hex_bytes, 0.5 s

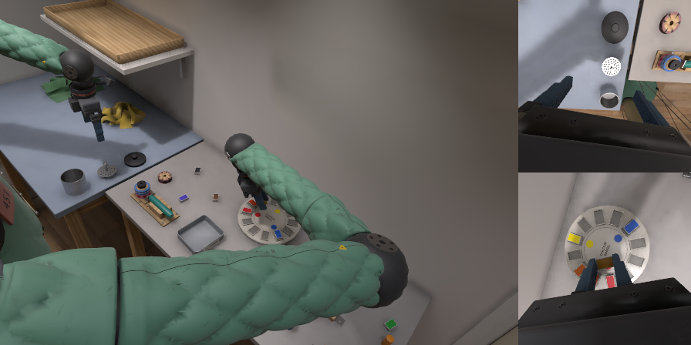R 95 770 719, 41 91 -8, -18 0 -98, 29. L -462 669 894, 0 100 0, 62 0 -79, 110. Camera 853, 7 67 74, 99 -10 0

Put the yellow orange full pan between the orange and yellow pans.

8B248797F7DB80284AD328057FD803800800800000
